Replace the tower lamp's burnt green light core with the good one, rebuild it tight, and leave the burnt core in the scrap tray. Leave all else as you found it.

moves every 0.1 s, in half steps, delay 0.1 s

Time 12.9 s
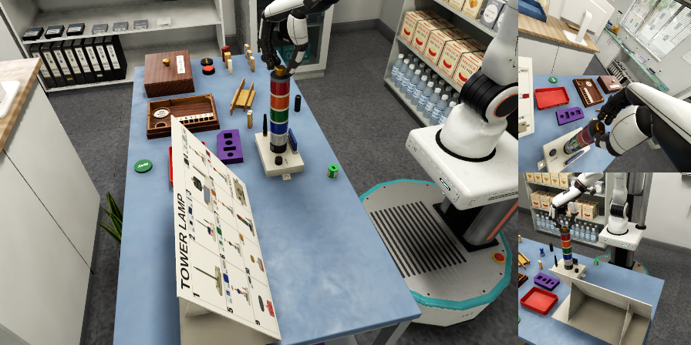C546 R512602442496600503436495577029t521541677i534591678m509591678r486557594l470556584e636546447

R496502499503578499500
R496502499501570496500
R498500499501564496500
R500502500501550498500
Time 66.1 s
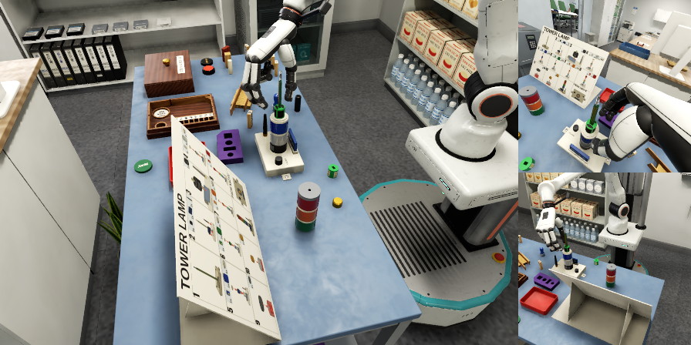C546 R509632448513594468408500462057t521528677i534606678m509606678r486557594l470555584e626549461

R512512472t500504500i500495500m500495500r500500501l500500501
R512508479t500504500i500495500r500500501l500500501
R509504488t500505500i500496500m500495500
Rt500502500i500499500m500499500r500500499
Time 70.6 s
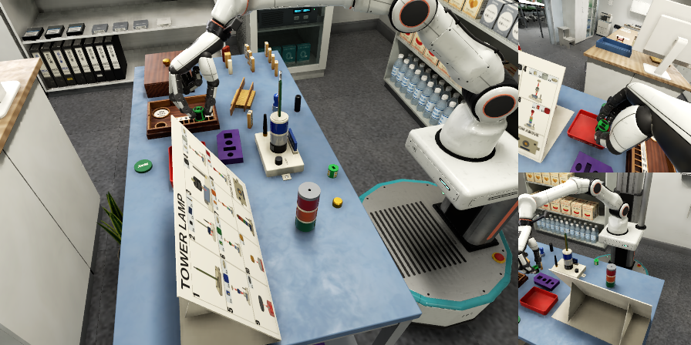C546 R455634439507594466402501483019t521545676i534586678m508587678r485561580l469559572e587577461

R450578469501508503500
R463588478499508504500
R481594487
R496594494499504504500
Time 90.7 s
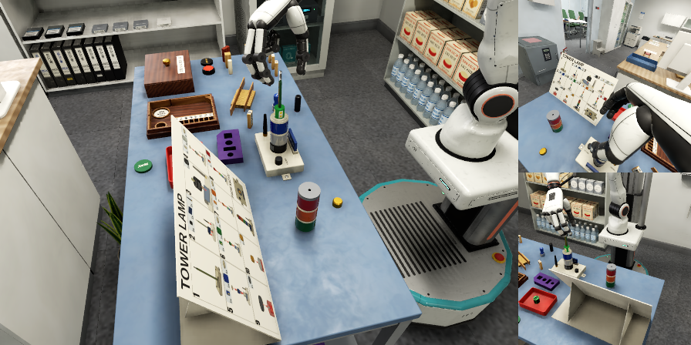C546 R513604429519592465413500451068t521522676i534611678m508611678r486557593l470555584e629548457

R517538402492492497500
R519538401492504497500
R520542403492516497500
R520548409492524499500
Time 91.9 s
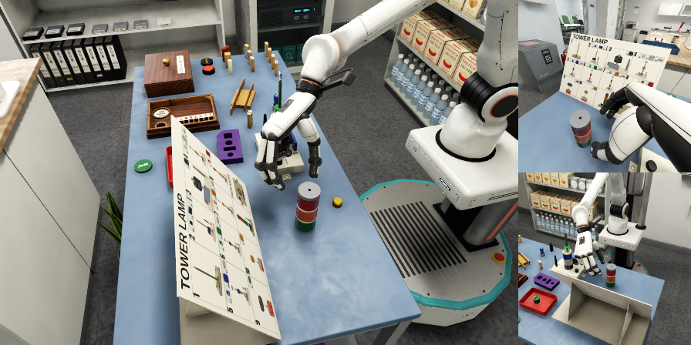C546 R519650392519587454407500462068t521522676i534611678m508612678r486557593l470556584e627548450

R503588503498500499500
R504566501
R501536503499500502500
hold
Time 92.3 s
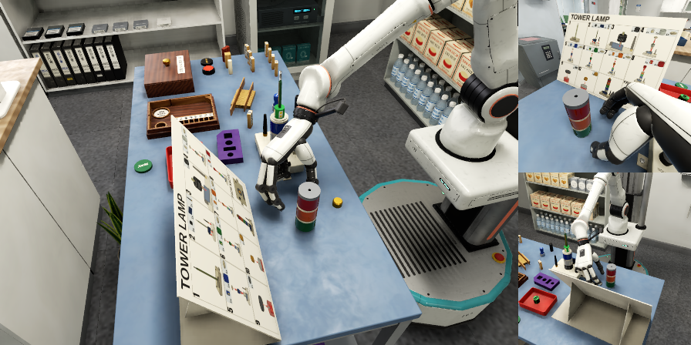C546 R519668392520586453408500461068t521522676i534611678m508612678r486557593l470556584e616553449

R502498501
hold
hold
hold
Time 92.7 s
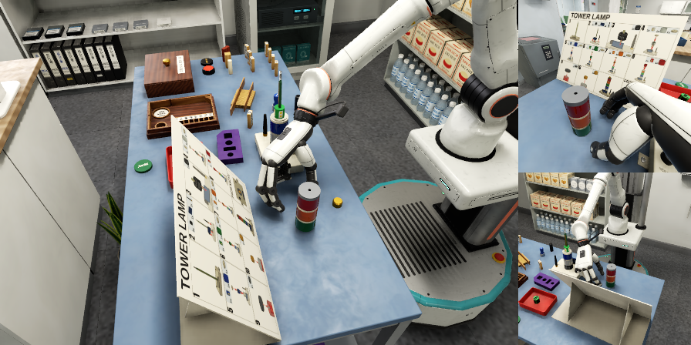C546 R519668392519586453408500462068t521522676i534611678m508612678r486557593l470556584e616553449

R511502483t500502500i500499500
R519504464t500505500i500497500m500498500r500501499l501500499
R522506457t500501500i500499500m501500500r500500501l501500500
R518504462t500504500i500498500m500498500r500500499l500500499
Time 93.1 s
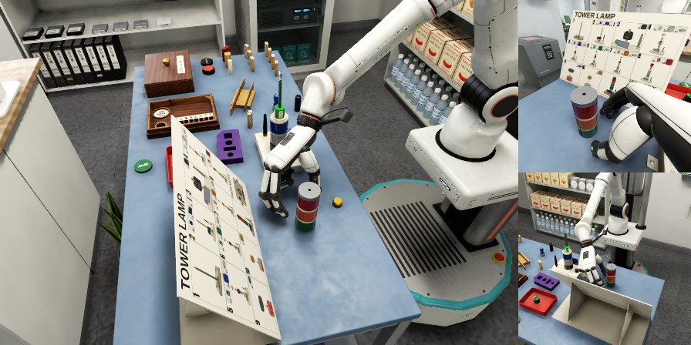C546 R521669387519586454408500462064t521525676i534609678m508611678r486557593l470556584e617553447

R517502466t500499500i500501500r500500501l500500501
R515502469i500501500
R509500482i500501500
R504498495
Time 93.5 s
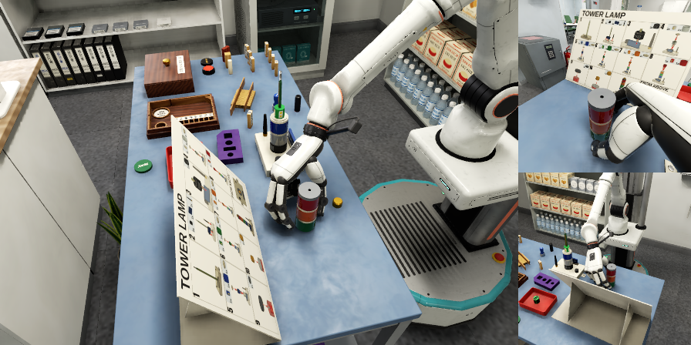C546 R525670380519586454408500462064t521524676i534610678m509609677r486557594l470556585e618552445

Ri500499500
hold
Rt500503500i500497500m500498500
Rt500505500i500495500m500496500
Ri500495500m500496500
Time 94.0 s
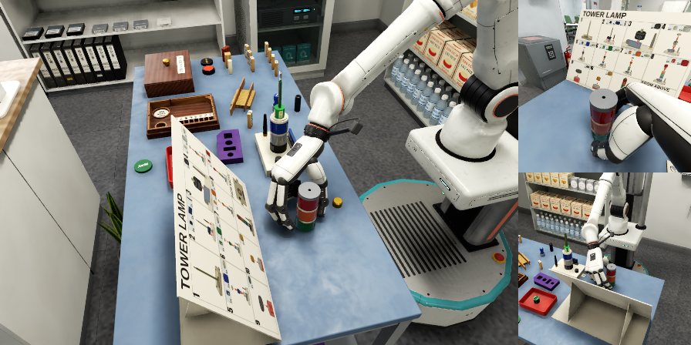C546 R525670380519586453408500462063t521524676i534608678m509609677r486557594l470556585e618552445

Rt500504500i500495500m500496500
Rt500503500i500495500m500496500
Rt500503500i500495500m500496500
Rt500504500i500495500m500496500
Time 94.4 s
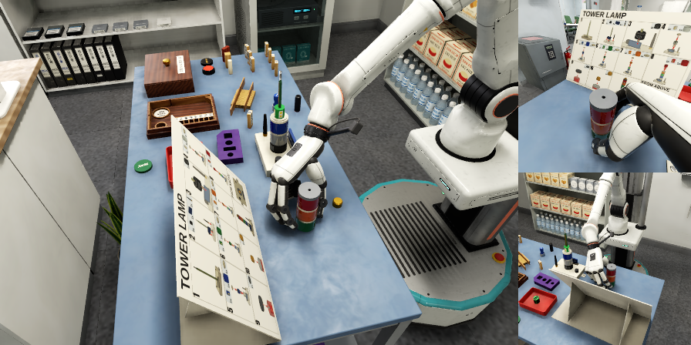C546 R525670380519586453408500462050t521530677i534601678m508603677r486557594l470556585e618552445

Rt500499500i500495500m500496500
Ri500495500m501496500
Ri500500499m501496501
Ri500501500m500496501
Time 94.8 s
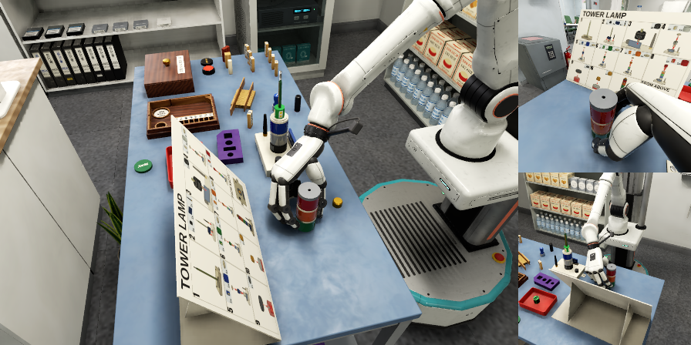C546 R525670380519586453408500462046t521529677i534596678m509598677r486557594l470556585e618552445

Rm500495500
Rt500503500i500499500m500499499
Rt500508499i500497499m500498498r500500498l500500498
Rt501512498i499495499m500497498r500500496l501500496
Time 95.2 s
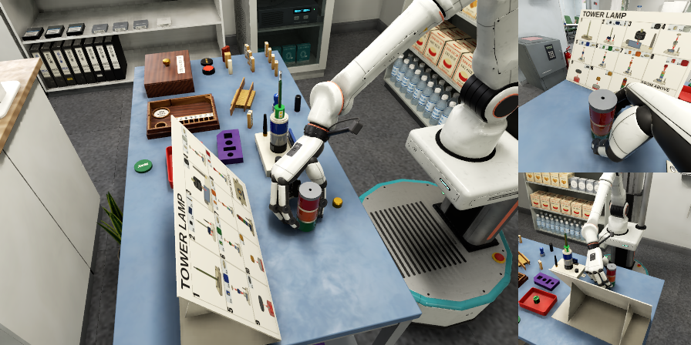C546 R525670380519586453408500462046t521529677i534597678m509596678r486557594l470556585e618552445

Rr500500496
R501496503i499495499m500494498r500500496l501501496
R501480503m499494499r500500496l501501496
R502460501r499500496
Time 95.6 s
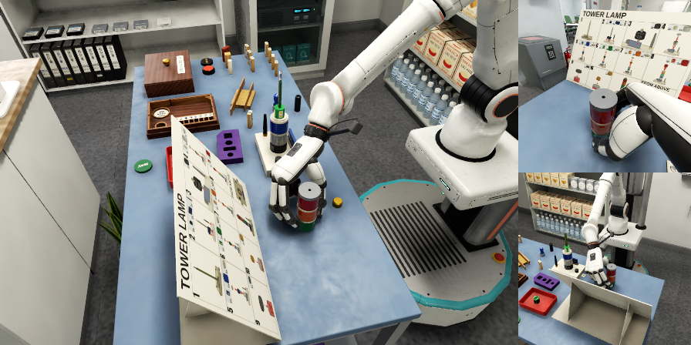C546 R525670380519586454408500462043t521531676i533596678m509596678r486557589l470556580e619552445

R500438500r499501496l500501497
R499420502502500501500m500495498r500501496l500501497
R499404502
R501396503r500501496l500501497
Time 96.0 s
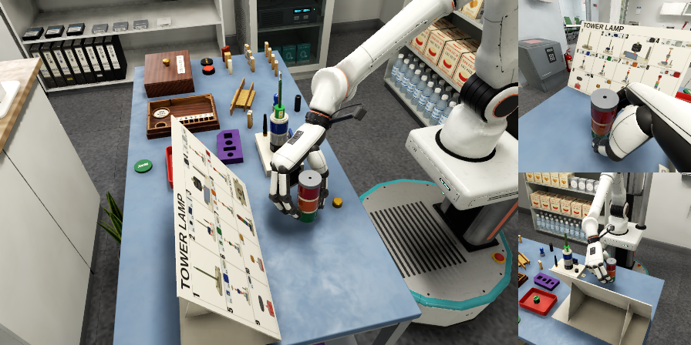C546 R525658380519587454408500462043t521531676i533596678m508595678r486557584l470558576e625549446

R500394506
R498394512
R494398528t500510498r499502499l500501499
R490404545501500498500
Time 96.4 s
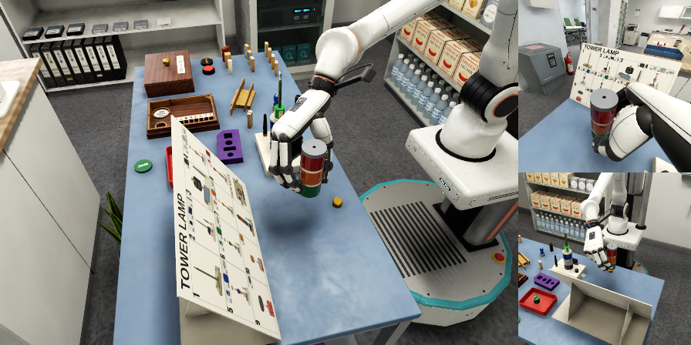C546 R524633382519587454407500462043t521531676i533595678m509595678r486558581l469559573e637546449

R486418563
R481428576t500510499r500502499
R479440588
R480446591
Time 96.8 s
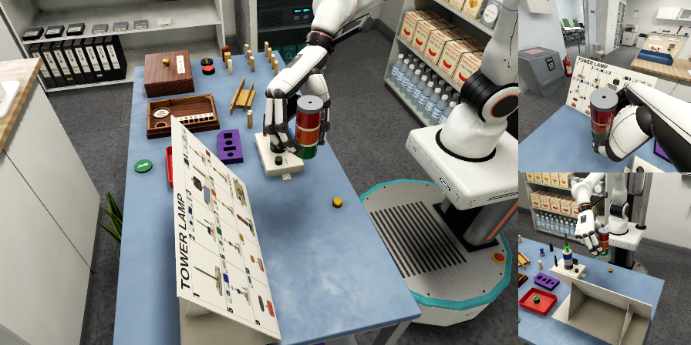C546 R521616396518587454407500462043t521531676i533595678m509596678r486561580l469559573e639545452

R479448592
R480450591
R479450592
R479448592500500500500
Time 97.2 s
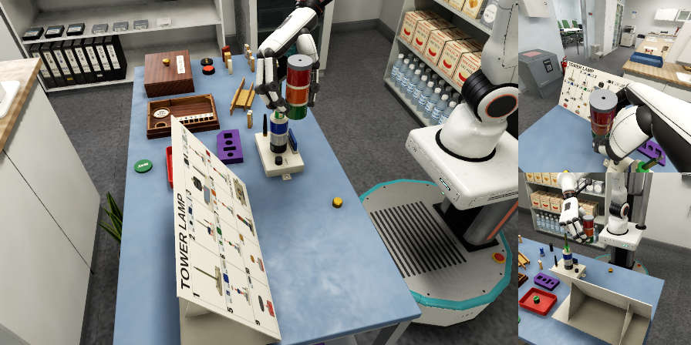C546 R517606413518587454407500462043t520531677i533595678m509596678r486561580l469559572e637546454

R479450592
R480450591
R480460584
R483476577
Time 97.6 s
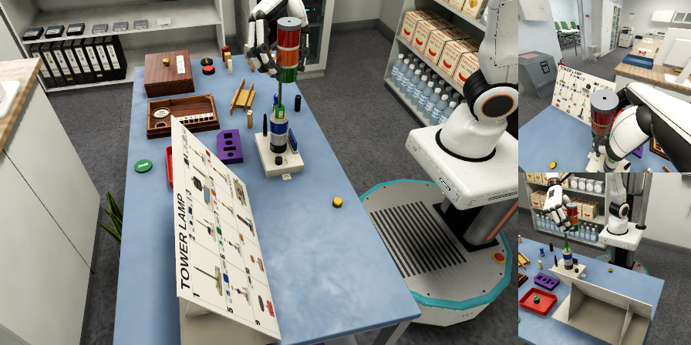C546 R512594435518587454407499463043t520531677i533595678m509596678r486561580l469559572e629548460

R491512548
R498542516
R502548501501500498500
R503534499
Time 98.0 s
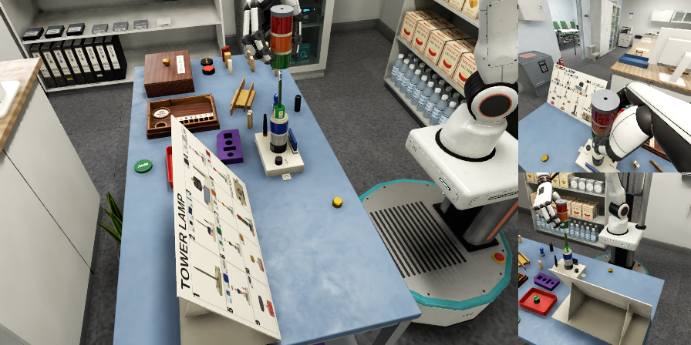C546 R510597444518587454407500462043t520531677i533595678m509596678r486561580l469559572e626549462

R503516499
hold
hold
R503508499
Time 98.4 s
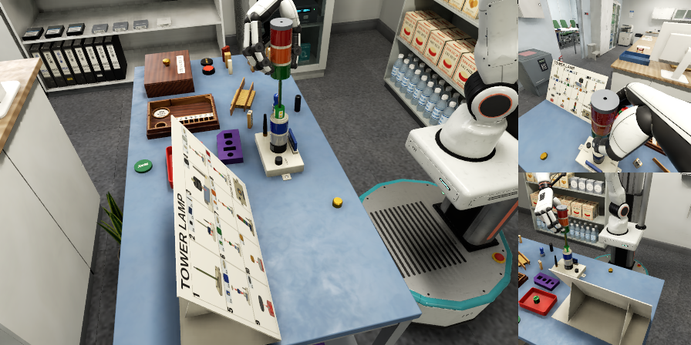C546 R510602443519587454407500463043t520531677i533595678m509596678r486561580l469559572e626549462

R501518498502500501500
R501518498
R503514499
R503514499
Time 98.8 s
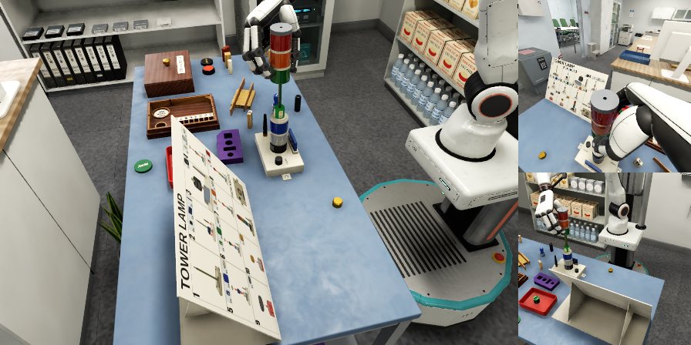C546 R510605443519587455407501463043t520531677i533595678m509596678r486561580l469559572e626549462

R502510501
R502506501
hold
hold
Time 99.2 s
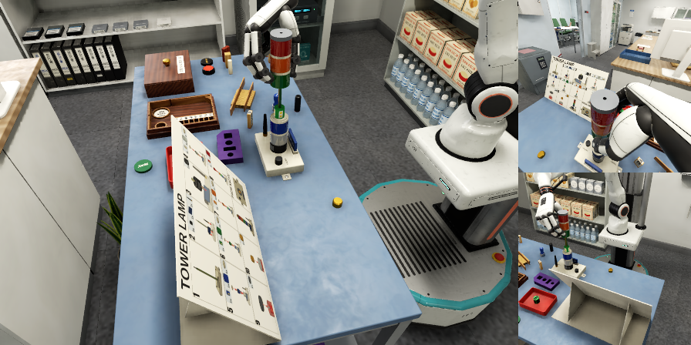C546 R510608443519587455407501463043t520531677i533595678m509596678r486561580l469559572e626549462

hold
R502506501
R502516501
R502524501
